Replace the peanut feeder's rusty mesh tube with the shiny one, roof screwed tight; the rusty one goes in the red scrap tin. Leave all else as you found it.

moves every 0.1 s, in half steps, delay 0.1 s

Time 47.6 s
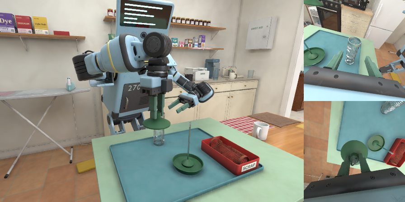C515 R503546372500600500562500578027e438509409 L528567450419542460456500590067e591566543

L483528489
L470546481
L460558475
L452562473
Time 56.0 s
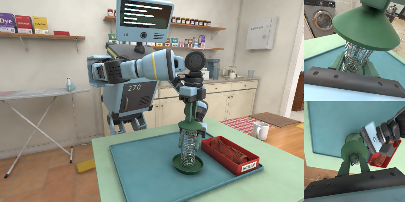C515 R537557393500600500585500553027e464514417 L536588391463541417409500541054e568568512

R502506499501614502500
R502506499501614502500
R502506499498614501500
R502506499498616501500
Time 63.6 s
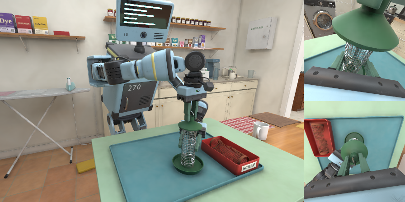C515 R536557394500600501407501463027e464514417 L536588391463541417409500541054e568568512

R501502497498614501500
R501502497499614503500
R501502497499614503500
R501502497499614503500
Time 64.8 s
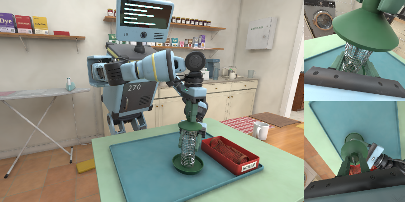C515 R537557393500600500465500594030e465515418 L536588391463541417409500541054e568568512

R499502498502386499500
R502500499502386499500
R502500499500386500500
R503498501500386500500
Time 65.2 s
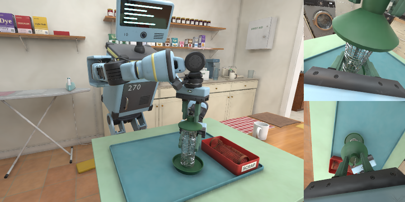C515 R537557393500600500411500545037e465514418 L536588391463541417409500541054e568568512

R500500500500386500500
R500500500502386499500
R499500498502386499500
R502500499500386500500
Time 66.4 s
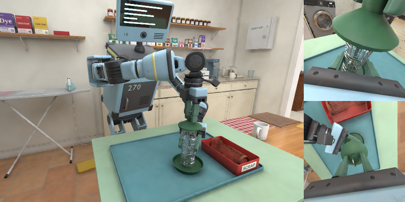C515 R537557393500600500559500419037e464514418 L536588391463541417409500541054e568568512

R502502499500386500500
R501502497500386500500
R500500500502386499500
R500500500502386499500
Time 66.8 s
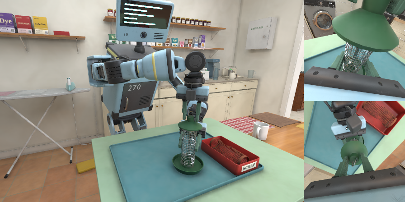C515 R537557393500600500598500481037e464513418 L536588391463541417409500541054e568568512

R499500498500386500500
R499502498500386500500
R500502500502390499500
R500502500502424499500
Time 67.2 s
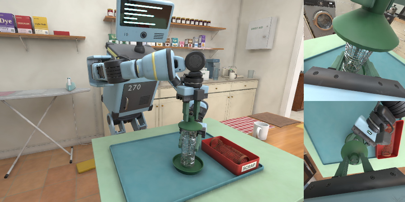C515 R537557393500600500579500561037e464513417 L536588391463541417409500541054e568568512

R502500499500470500500
hold
hold
R499502498500548500463
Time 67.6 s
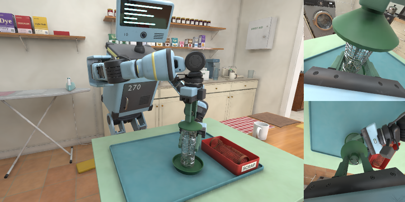C515 R537557393500600500563500578037e464513418 L536588391463541417409500541054e568568512

R499502498500594500500
R502500499500612500500
R502500499499614503500
R502500499498614501500
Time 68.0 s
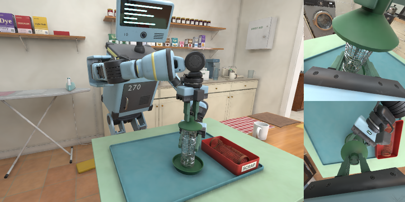C515 R537557393500600500597500523027e465513418 L536588391463541417409500541054e568568512

R502500499498614501500
R502500499500614500500
R502500499500614500500
R502500499500614500500
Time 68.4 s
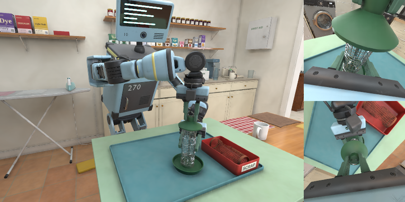C515 R537557393500600500574500433027e464514418 L536588391463541417409500541054e568568512

R502500499498614501500
R502500499498612501500
R502500499500612500500
R504502498500614500500
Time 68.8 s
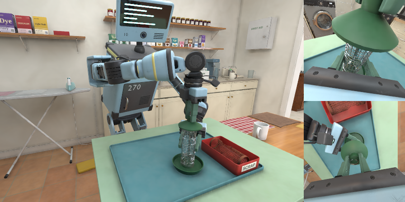C515 R536557393500600500499500400027e465514418 L536588391463541417409500541054e568568512

R504502498498614501500
R502502499498614501500
R501502497498614501500
R501502497498614501500
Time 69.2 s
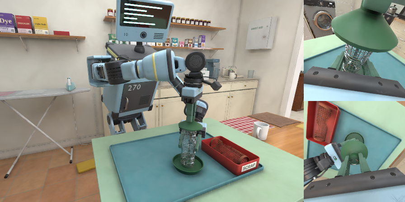C515 R537557393500600500431500428027e465514418 L536588391463541417409500541054e568568512

R503502496498614501500
R501502497498614501500
R501502497498614501500
R501502497498614501500
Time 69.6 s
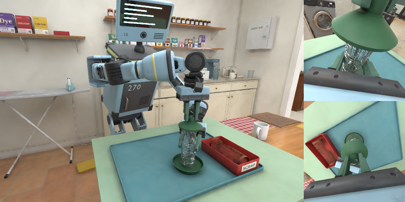C515 R537557393500600500400500504027e464515418 L536588391463541417409500541054e568568512

R501502497499614503500
R501502497499614503500
R501502497499614503500e505494502
R501502497499610503500
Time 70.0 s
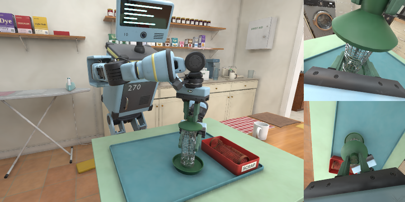C515 R537557393500600500438500578027e465515418 L536588391463541417409500541054e568568512

R502502499500576500500
R502502499500530500500
hold
R501500497500500500500
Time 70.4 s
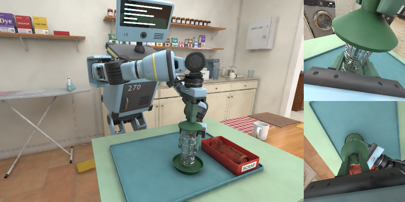C515 R537557393500600500477500597027e465514418 L536588391463541417409500541054e568568512

R501500497500498500510
R501500497500462500500
R500502500500416500500
R500502500502392499500
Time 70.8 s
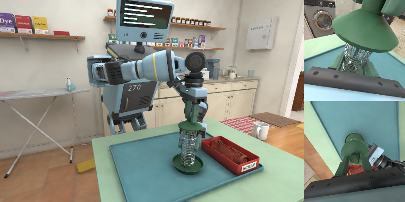C515 R537557393500600500459500591037e465514418 L536588391463541417409500541054e568568512

R499500498502386499500
R502500499500386500500
R500500500500386500500
R500500500500386500500
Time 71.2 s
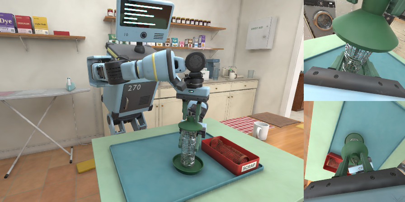C515 R537557393500600500402500519037e465514418 L536588391463541417409500541054e568568512

R499500498502386499500
R501500497502386499500
R502500499500388500500
R500500500500388500500
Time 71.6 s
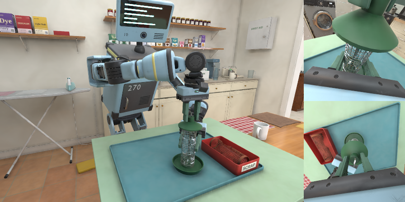C515 R537557393500600500415500447037e465514418 L536588391463541417409500541054e568568512

R500502500502386499500
R499502498502386499500
R499502498502386499500
R502500499500386500500
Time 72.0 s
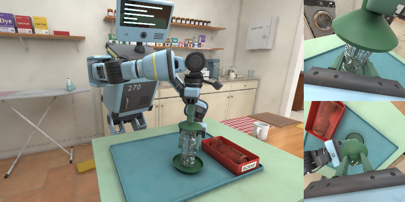C515 R537557393500600500495500400037e465514418 L536588391463541417409500541054e568568512

R502500499500386500500
R500500500502386499500
R499500498502386499500
R500500500502386499500
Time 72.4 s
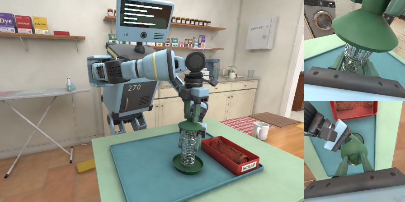C515 R537557393500600500572500431037e464513418 L536588391463541417409500541054e568568512

R502502499500388500500
R502502499500388500500
R500500500502386499500
R500500500502386499500
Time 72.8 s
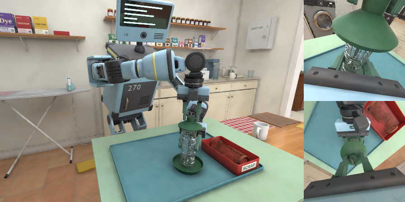C515 R537557393500600500600500508037e465513418 L536588391463541417409500541054e568568512

R499500498500386500500
R500502500500386500500
R500502500500416500500
R502502499500462500500
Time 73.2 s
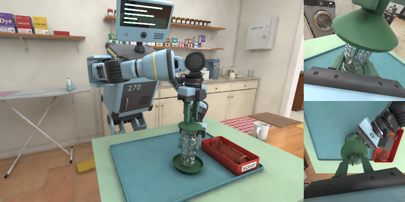C515 R537557393500600500569500572037e464513417 L536588391463541417409500541054e568568512

R501500497
hold
hold
hold
R500500500500548500463
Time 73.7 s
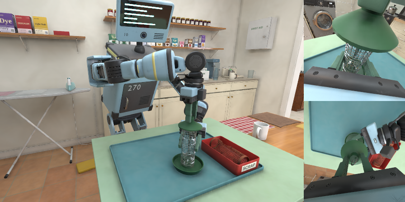C515 R537557393500600500563500578037e465513418 L536588391463541417409500541054e568568512

R500502500500596500500
R499502498500612500500
R500502500500612500500
R500502500500614500500
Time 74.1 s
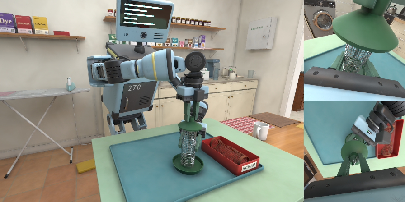C515 R537557393500600500597500523027e464513417 L536588391463541417409500541054e568568512

R502502499500614500500
R502502499500614500500
R502502499498614501500
R502502499498614501500
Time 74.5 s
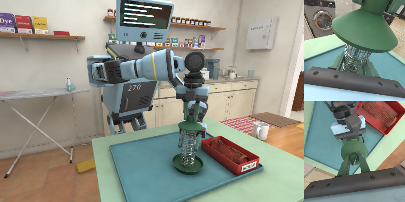C515 R536557393500600500581500441027e464514417 L536588391463541417409500541054e568568512

R502502499500614500500
R504502498500614500500
R504502498500614500500
R504502498498614501500
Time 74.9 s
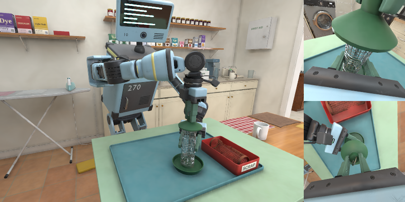C515 R536557393500600500509500400027e465514418 L536588391463541417409500540054e568568512

R503504496498612501500
R503504496498612501500
R503504496498614501500
R503504496498614501500
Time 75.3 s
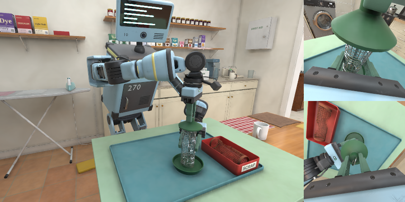C515 R537557393500600501431500428027e465514418 L536588391463541417409500540054e568568512

R500504496498614501500
R500504496498614501500
R500504496498614501500
R500504496499614503500
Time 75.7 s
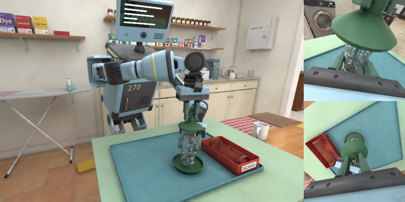C515 R537557394501600500401501515027e464515417 L536588391463541417409500540054e568568512

R500504496499614503500
R500504496499614503500
R500504496499614503500
R500502496499612503500
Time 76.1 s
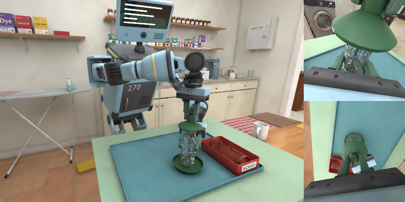C515 R537557393501600500446500584027e465515418 L536588391463541417409500541054e568568512

R498502496499576503500
R498502496501532502500
hold
R499502498500500500500
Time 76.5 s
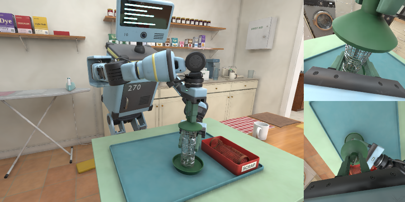C515 R537557393500600500478500598027e465515418 L536588391463541417409500541054e568568512

hold
hold
R498502496500452500510
R498502496500404500500
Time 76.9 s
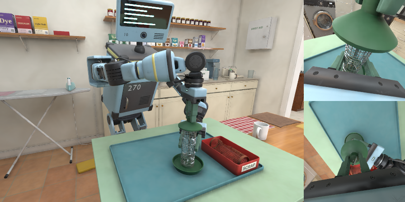C515 R537557393500600500465500594032e465515418 L536588391463541417409500541054e568568512

R501502497502386499500
R503500501502386499500
R503500501500386500500
R500500500500386500500
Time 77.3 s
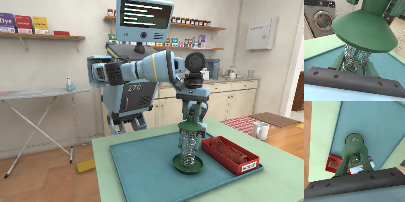C515 R537558393500600500406500535037e465515418 L536588391463541417409500541054e568568512

R499500498500386500500
R499500498502386499500
R500500500502386499500
R500500500500386500500
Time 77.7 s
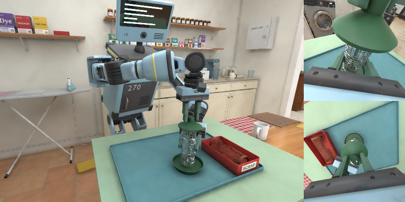C515 R537558393500600500412500453037e465514418 L536588391463541417409500541054e568568512

R502500499500386500500
R502500499502388499500
R500502500502388499500
R499502498500386500500
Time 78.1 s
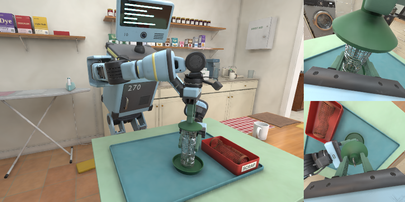C515 R537558393500600500488500401037e465514418 L536588391463541417409500541054e568568512

R499500498500386500500
R502500499502386499500
R502500499502386499500
R500502500500386500500
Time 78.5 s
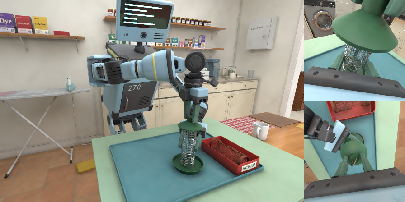C515 R537558393500600500559500419037e465514418 L536588391463541417409500541054e568568512

R500500500500386500500
R499500498502386499500
R501500497502386499500
R502502499502386499500
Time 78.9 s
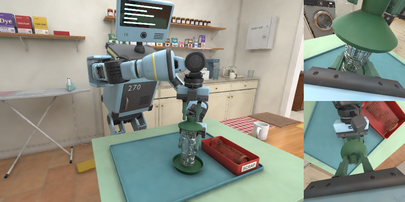C515 R537557393500600500600500502037e464514418 L536588391463541417409500541054e568568512

R500502500500386500500
R500502500500386500500
R500500500500390500500
R502500499500424500500
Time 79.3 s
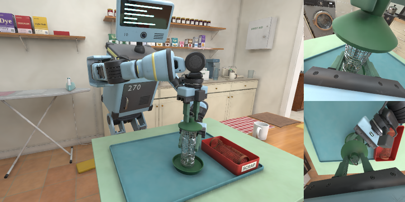C515 R537558393500600500572500569037e464513418 L536588391463541417409500541054e568568512

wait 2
R500500500500500500500
hold
R499500498500502500463
R500502500500538500500
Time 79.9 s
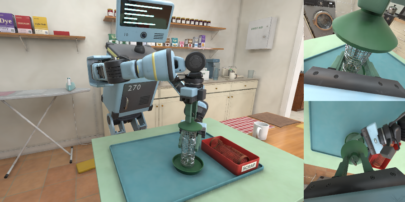C515 R537557393500600500563500578030e464513418 L536588391463541417409500541054e568568512

R500502500500584500500
R500502500500608500500
R500502500500612500500
R500502500500612500500
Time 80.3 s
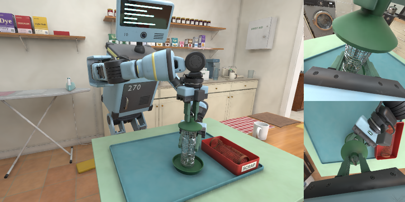C515 R537557393500600500599500517027e464514417 L536588391463541417409500541054e568568512

R501502502500614500500
R501502502500614500500
R503502501500612500500
R503502501500612500500
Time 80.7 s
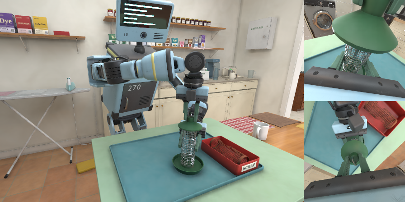C515 R536557393500600500584500446027e464514417 L536588391463541417409500541054e568568512

R503502501498614501500
R502502499500614500500
R502502499500614500500
R504502498500612500500
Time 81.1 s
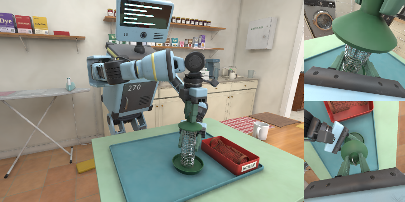C515 R536557393500600500514500401027e464514417 L536588391463541417409500541054e568568512

R504502498498612501500
R504502498498614501500
R504502498498614501500
R503502496498614501500
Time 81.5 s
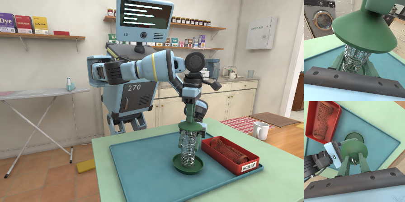C515 R536558394500600500428500431027e465514418 L536588391463541417409500540054e568568512

R501502497498614501500
R501502497498614501500
R501502497498614501500
R501502497498614501500e502494499
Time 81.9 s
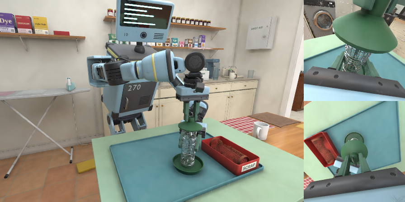C515 R537558394500600501400501498027e464515417 L536588391463541417409500540054e568568512

R501502497499612503500
R501502497499600503500
R501502497499584503500
R501502497498566501500
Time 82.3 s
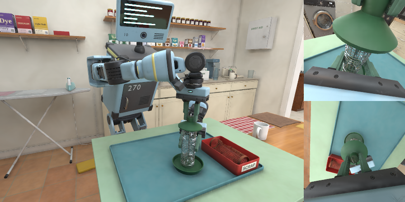C515 R537558393500600500427500569028e465514418 L536588391463541417409500541054e568568512

R501502497500550500500
R501502497500530500500
hold
hold
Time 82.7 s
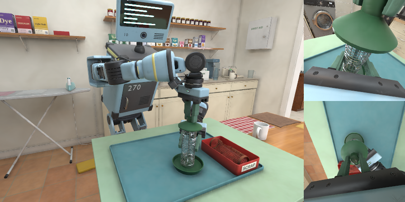C515 R537558393500600500451500587027e465514418 L536588391463541417409500541054e568568512

L500500500500500500500
hold
hold
R499502498
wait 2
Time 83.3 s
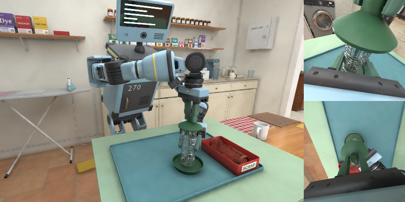C515 R537558393500600500451500587027e465514417 L536588391463542417409500541054e568568512

hold
hold
hold
R499502498500502500533 L500500500500500500538
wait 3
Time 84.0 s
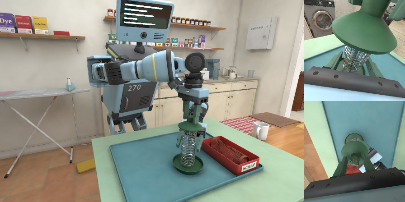C515 R536558393500600500452500588060e464514417 L536588391462542417409500541091e568568512

hold
hold
R501492502
R500474500
R500450500500498500500 L504500507
